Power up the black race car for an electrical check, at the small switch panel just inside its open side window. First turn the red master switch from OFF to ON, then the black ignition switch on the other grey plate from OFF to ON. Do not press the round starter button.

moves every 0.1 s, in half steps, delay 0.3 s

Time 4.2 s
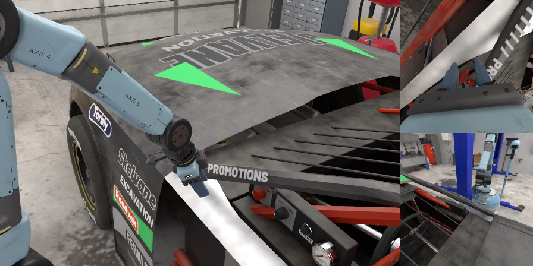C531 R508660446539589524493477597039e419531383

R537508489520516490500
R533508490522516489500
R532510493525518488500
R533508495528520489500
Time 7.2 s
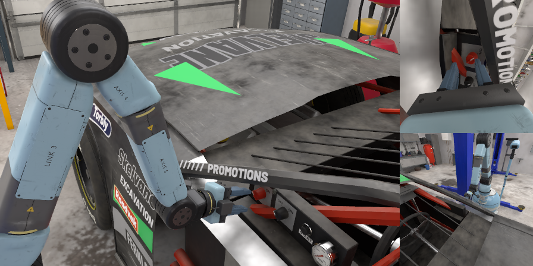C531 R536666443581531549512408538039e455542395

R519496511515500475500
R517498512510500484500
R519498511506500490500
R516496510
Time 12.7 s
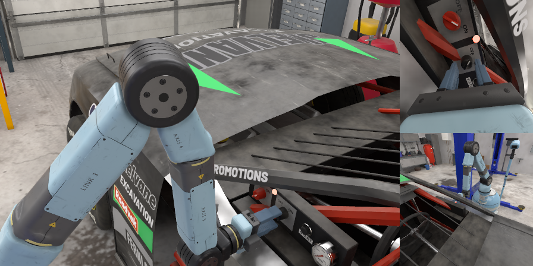C531 R554667428585500552505400493039e484557388

R507498505469500482500
R504498503481500489500
R500498500494500496500
hold
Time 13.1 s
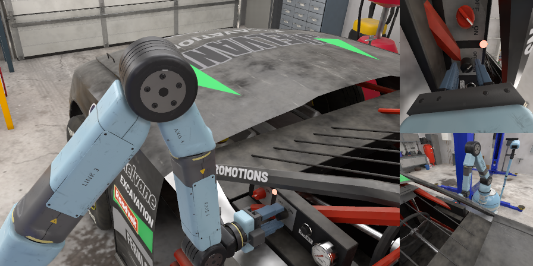C531 R556666429586500551490402517039e483557393

R499496498500500500461
hold
hold
hold
hold
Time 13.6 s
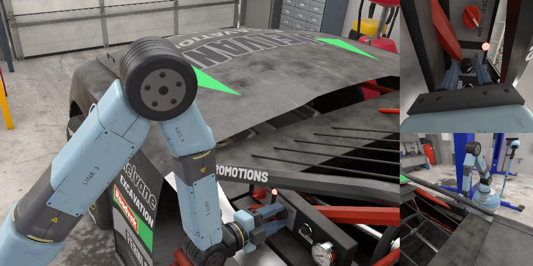C531 R557667429586500552487403522039e483558395

hold
hold
R500498500
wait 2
R500498500522500514500
R500498500547500528500e507502479
R500498500571500541500e512502465
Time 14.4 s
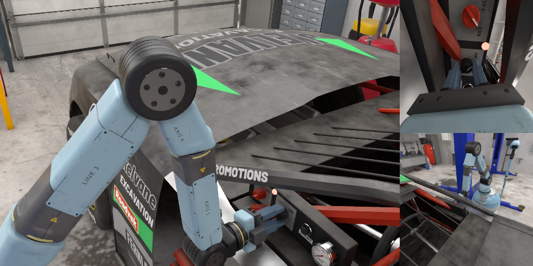C531 R557666429586500552487403522029e483557395

R500498500585500550500e515504453
R500498500592500555500e516504446
R500498500593498554500e516506446
R500498500591498553500
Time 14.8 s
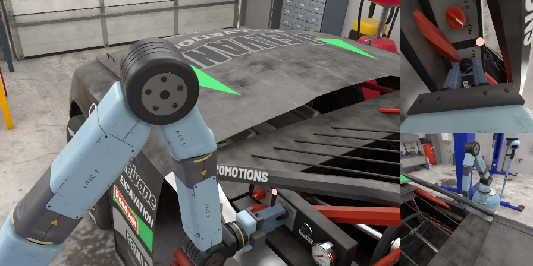C531 R557666429586500551505400492029e484558390

R500498500585498550500
R500498500569498542500
R500498500551498531500
R500498500527498518500
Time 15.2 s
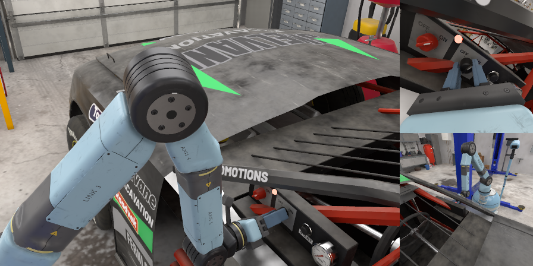C531 R557666429586500551539436434029e487559379

hold
hold
R500498500503500501510
hold
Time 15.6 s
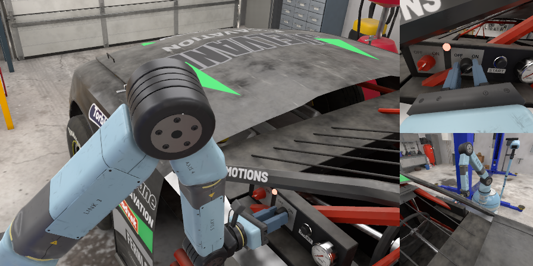C531 R557666429586500551550475417029e489560371

hold
hold
R497498499
R485498492
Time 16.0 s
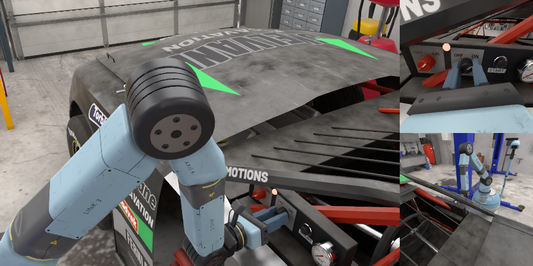C531 R557666429586500551550475417034e489560371

R472496485499500503500
R462494476494500510500
R456494475489498519540
R457486472480498523540
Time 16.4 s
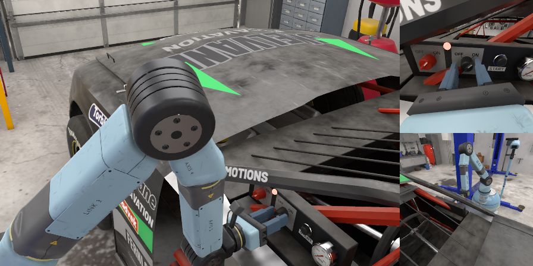C531 R555667428586500551550476417039e489560371

R462480472473498522540
R463472474469496522540
R467468474467496523540
R468466476467494523534
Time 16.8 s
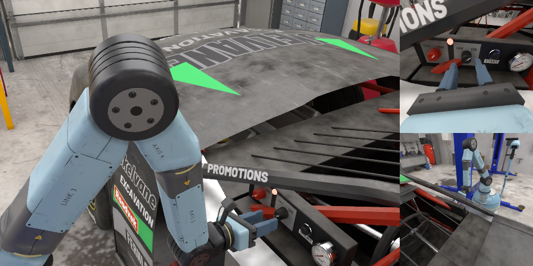C531 R547665423584517551554474420046e477551369

R473470477467492523500
R477474480472492520500
R482478482478496518500
R490488489486498512500
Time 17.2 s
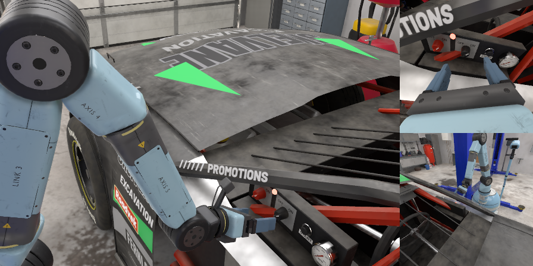C531 R540659418578542547562465430082e449537370

R496494495
R499498498501500502500
hold
R500498500
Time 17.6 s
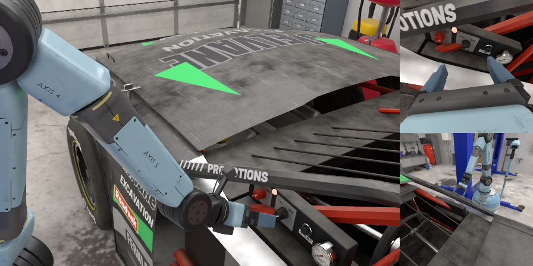C531 R537656415571556543568462437094e433533372

hold
hold
hold
hold
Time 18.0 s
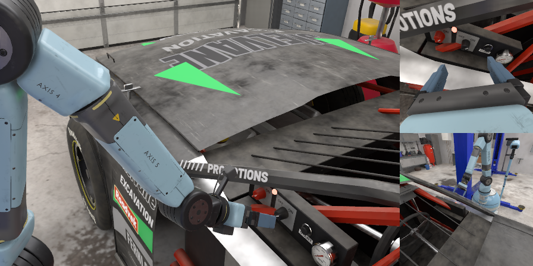C531 R537656415571556543568463437094e432532371

hold
hold
hold
hold
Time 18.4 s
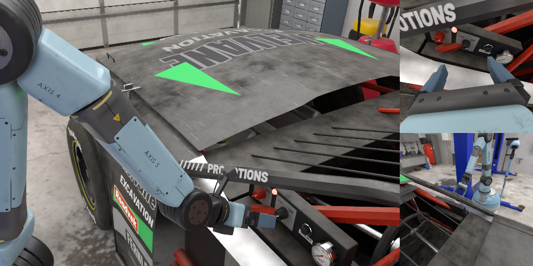C531 R537656415571556543568463437094e433533371

hold
hold
hold
hold
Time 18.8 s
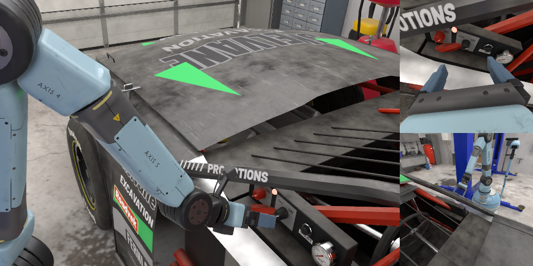C531 R537656415571556543568463437094e433533371

done
